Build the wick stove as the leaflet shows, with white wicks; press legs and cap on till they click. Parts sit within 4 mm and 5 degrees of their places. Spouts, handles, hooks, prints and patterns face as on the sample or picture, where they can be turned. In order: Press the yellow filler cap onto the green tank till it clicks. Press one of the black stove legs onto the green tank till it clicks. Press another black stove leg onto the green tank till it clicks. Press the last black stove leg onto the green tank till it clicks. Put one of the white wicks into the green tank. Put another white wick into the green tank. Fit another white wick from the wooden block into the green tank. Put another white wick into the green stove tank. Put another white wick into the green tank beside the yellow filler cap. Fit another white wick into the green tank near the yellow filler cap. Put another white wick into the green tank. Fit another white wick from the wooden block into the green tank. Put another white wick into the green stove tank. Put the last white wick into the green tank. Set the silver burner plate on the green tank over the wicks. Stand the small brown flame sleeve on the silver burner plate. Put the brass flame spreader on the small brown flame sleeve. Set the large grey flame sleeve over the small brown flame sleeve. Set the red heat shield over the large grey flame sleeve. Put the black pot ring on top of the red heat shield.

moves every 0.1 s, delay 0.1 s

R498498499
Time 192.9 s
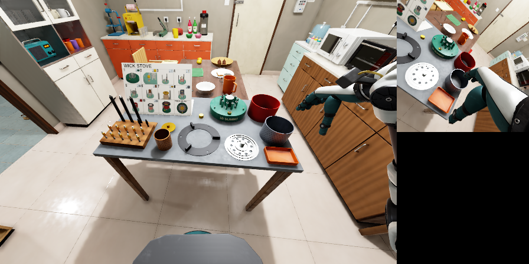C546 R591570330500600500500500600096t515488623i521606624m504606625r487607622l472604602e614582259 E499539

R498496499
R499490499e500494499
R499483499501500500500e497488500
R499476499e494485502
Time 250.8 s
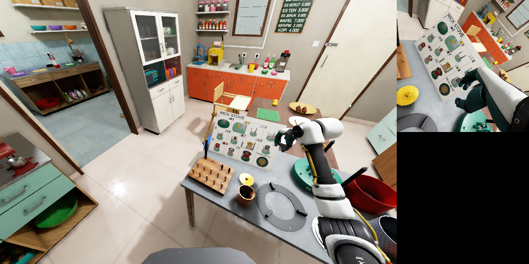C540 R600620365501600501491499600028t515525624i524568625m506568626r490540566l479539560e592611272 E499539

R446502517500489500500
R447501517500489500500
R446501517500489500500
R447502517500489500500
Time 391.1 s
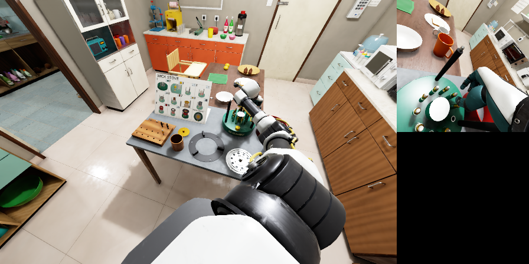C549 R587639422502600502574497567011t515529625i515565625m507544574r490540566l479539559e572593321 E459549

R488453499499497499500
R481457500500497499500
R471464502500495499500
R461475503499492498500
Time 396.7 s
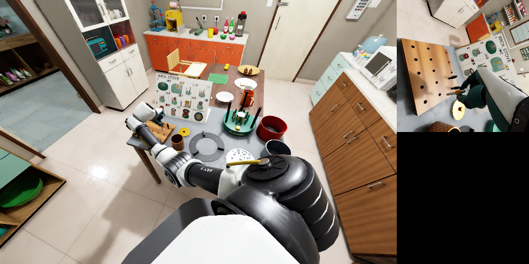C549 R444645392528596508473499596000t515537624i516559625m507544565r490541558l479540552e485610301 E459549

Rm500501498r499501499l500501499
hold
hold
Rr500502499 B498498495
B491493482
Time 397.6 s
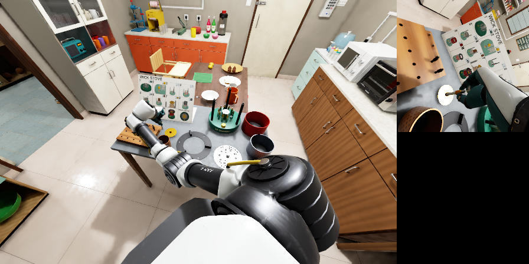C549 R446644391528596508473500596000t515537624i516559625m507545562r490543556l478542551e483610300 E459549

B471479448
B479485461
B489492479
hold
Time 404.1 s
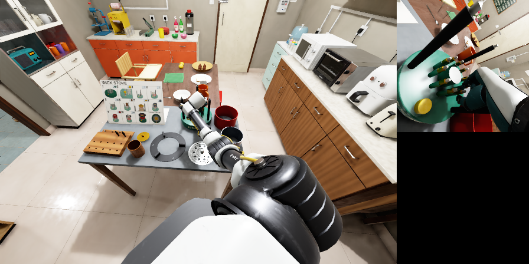C549 R508650425528595512490491599008t515531624i516563625m507545563r490543556l478541551e524612319 E459549

Rm500500503r500500504l500500503
Ri500499500m500498505r500500504l500500503
R499497499m499499504r500500502l500500502
Rr500500502
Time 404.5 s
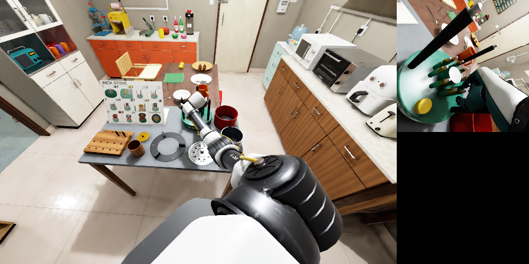C549 R508649425528595512490490599010t515529624i515565625m507544569r490541563l478540557e524612319 E459549

Rr500500502
Rm500501502l501500501
Rr500499501
hold
R500492499l500499501
R500482499
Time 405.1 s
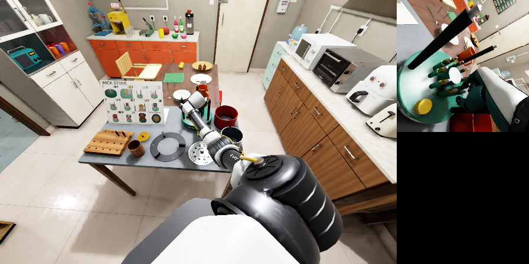C549 R508649425528595512490490599010t515529624i515564625m506543574r490540566l479540559e524612319 E459549

R500469499
R500459498
R500457498
R500464499
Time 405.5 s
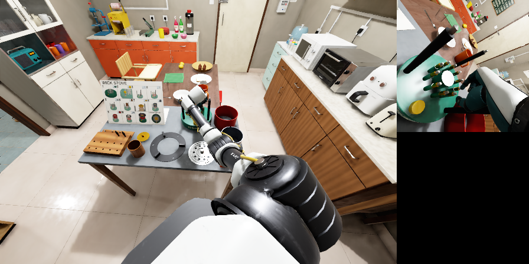C549 R508639425528595512490490599010t515529624i515564625m506543574r490540566l478539560e524611321 E459549

R500477499
hold
R500496498
hold
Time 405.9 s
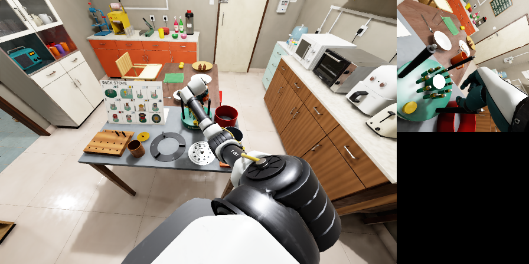C549 R508629425528595512490490599010t515529624i515564625m506543574r490540566l478539560e524608323 E459549

hold
Rt500499500i500502500m500500501
Rt500490502i500512502m499501512
Rt500476502i502525502m498512533
Rt500465500i505533500m498541547
Rt500468497i505528497m500554539
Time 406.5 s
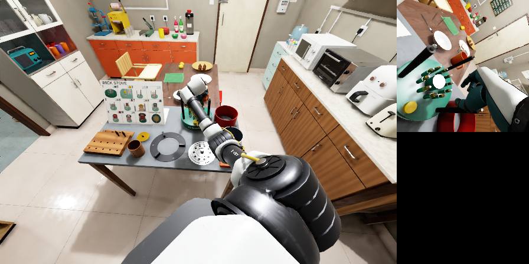C549 R508629425528595512490490599025t515520626i515576627m506544588r490540566l478539560e524608323 E459549

Ri507518497m502547519
Rm502529503
hold
hold
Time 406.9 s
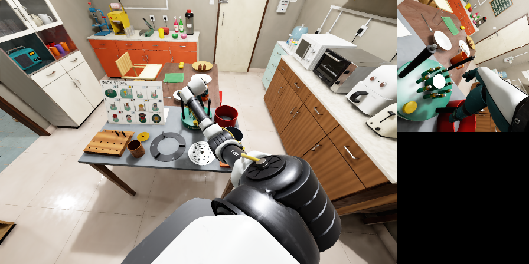C549 R508629425528595512490490599096t515489623i523605625m506601627r490540566l478539560e524608323 E459549

R499498497500501501500t500502500i500499500m500501499
R497500489500502502500t500516501i500484501m500489499
R494503479499503502500
R489507466499505504500t500514500i500486500m500488500
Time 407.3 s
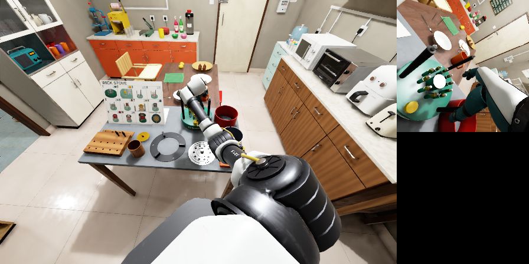C549 R507629423527596512492490599095t515493624i524601625m506603625r490540566l478539560e525609322 E459549

R485509457499507505500t500513500i500488500m500487500
R485511451499508506500t500515500i500487500m500488500
R487511449499509506500t500515500i500487500m500488500
R492512448498509506500i500489500m500488500
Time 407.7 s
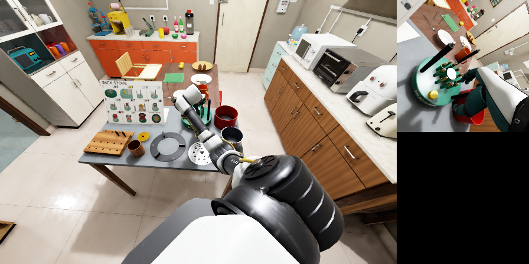C549 R502634408521597508501491600057t515512624i524582625m506586625r490540566l478539560e526618313 E459549

R496513448498509506500t500502500i500495500m500488500
R502513449498509506500t500501500i500497500m500495500
R507513448498509506500t500498500i500501500
R512513449498509507500t500503500i500497500m500500499l500500499
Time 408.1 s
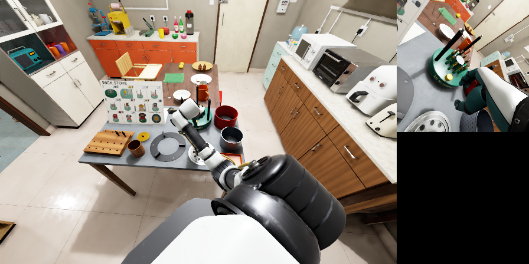C549 R499639387514599505514493599038t515520624i524572625m506573625r490540566l478539560e528627299 E459549

R515516451498510507500t500502500i500499500m500498500l501500500
R515522458498509506500t500503500i500498500
R512529465498507505500t500501500i500501500
R508534476499505503500t500504500i500498500
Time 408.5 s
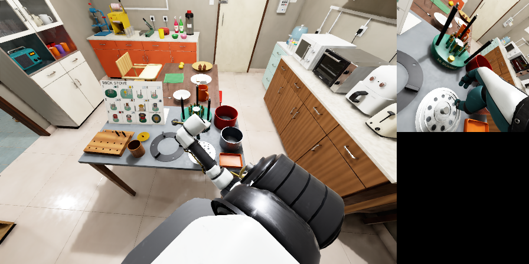C549 R504647368504600501528497596035t515522624i524571625m506572625r490540566l479539559e537633283 E459549

R505538484499503502500t500499500i500501500
R502533492500502501500t500499500
R500526496500501501500i500501500
R499514499500501501500
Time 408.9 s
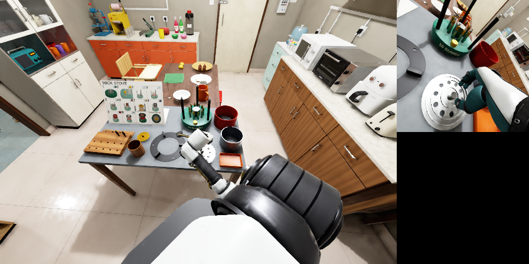C549 R507661360501600500533499594034t515523624i524571625m506572625r490540566l479539559e542634272 E459549

hold
hold
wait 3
R499499500
hold
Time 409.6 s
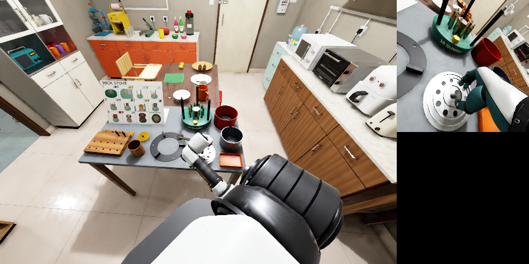C549 R507665360500600500534500594035t515522624i524571625m506572625r490540566l479539559e542635271 E459549

R499499500
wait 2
R499507500
R499515500t500505500i500496500m500495500
R499518499
R499514499i500496500
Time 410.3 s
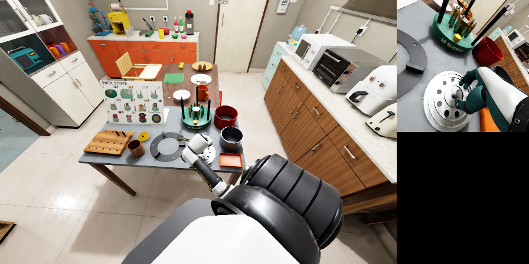C549 R507668360500600500534500594033t515523624i524571625m506571625r490540566l479539559e542635271 E459549

R499508499t500504500i500496500m500495500
Rt500504500i500496500
Rt500504500i500496500m500495500
Rt500504500i500495500m500495500
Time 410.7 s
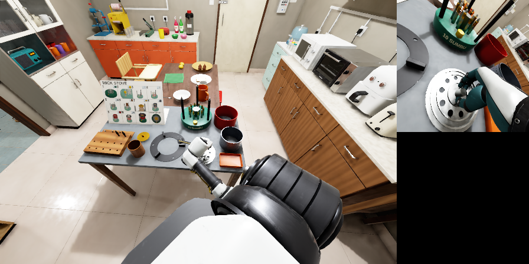C549 R507673360500600500534500594021t515529624i524565625m506564625r490540566l479539559e542635270 E459549

Rt500504500i500495500m500498500
Rt500499500i500495500m500501500
Rt500503499i500499500m500498499
Rt501511497i499496499m500494498r500500498l500501498
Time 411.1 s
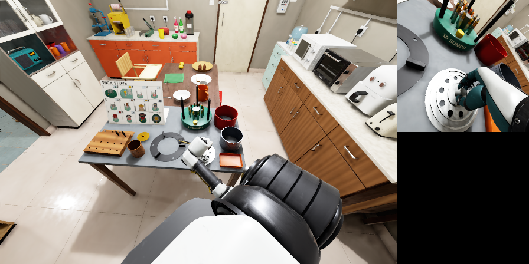C549 R507673360500600500534500594017t515530625i524561626m506563626r490540566l479539559e542635270 E459549

Rt501513497i499496498m500493498r500500497l500500497
Rt501514496i499494498
Rt501514496m500493498r500500497l501500497
R500493500500499500500i499494498m500493497r500500497
R500482500l501501498
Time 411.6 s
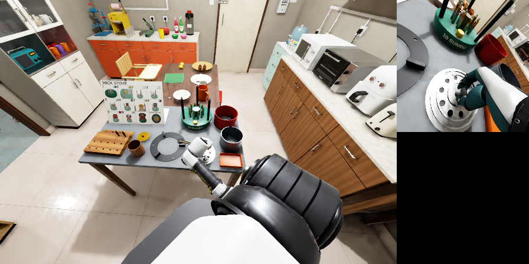C549 R507673360500600500534500594014t515532624i524560625m506562626r490540563l479539556e542635270 E459549

R499468500500498500500t501514495r500500497l500500498
R499457500500497500500l500500498
R499451500500497499500t502516494i498493497m499492496r500501497l500500498
R499450500500497499500t502518494i498491497m499490496l500501498
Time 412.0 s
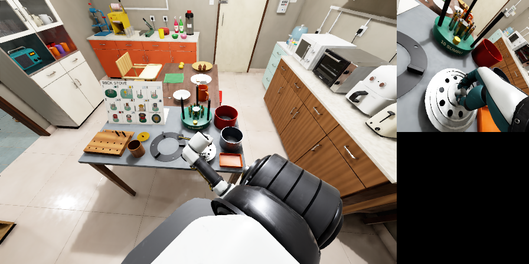C549 R507662360500600500531500595014t515532624i524560625m506562626r490540559l479539554e543634272 E459549

R498450502500497500500t502519494
R498451505500497500500r499501499l500501499
R498452510500497500500l500501499
R497454515499497500500
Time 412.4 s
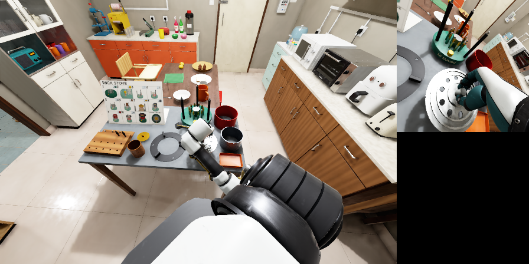C549 R507642361500600501527500596013t515533624i524561625m506561625r490541557l479540552e543633282 E459549

R496457522499496500500t501518494r500501499l500501499
R495459528500494500500
R495463535500491499500
R494466542501488500500
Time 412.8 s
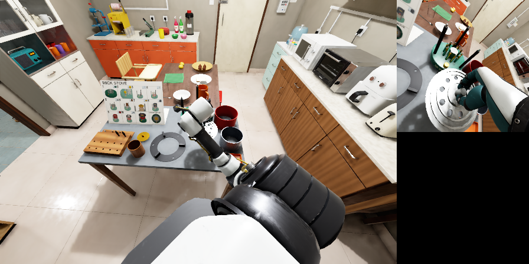C549 R506625370500600500521500598013t515533624i524561625m506562626r490542556l478542551e542626299 E459549

R493470548501487500500
R493474551501488500500
R492477552500490500500
R492478553501490501500
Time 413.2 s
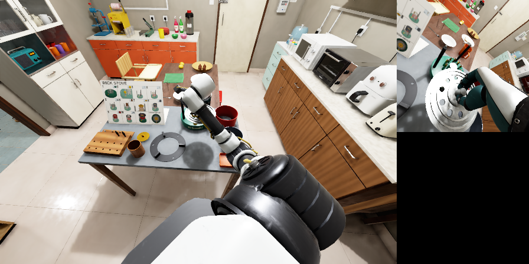C549 R503613389501600500504500600013t515533624i524561625m506562626r490542556l478542551e542615316 E459549

R492478553501490501500
R493479552501490500500
R493480549501490500500
R494482544502488500500
